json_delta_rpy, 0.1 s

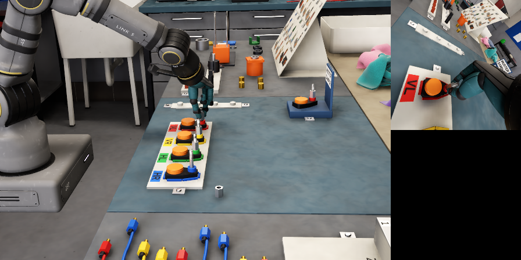R 478 135 44, -1 -1 -100, 56 83 -1, 3, tips 12 27 104, 13 48 105, 5 38 53. Base. Camera 574 -1055 469, -9 93 -37, 100 8 -4

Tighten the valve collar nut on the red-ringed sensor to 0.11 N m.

{"arm": {"position": {"x": -0.5, "y": -0.3, "z": -0.3}, "rotation": {"roll": 0.0, "pitch": 0.1, "yaw": -7.3}, "grip": 0.00}}
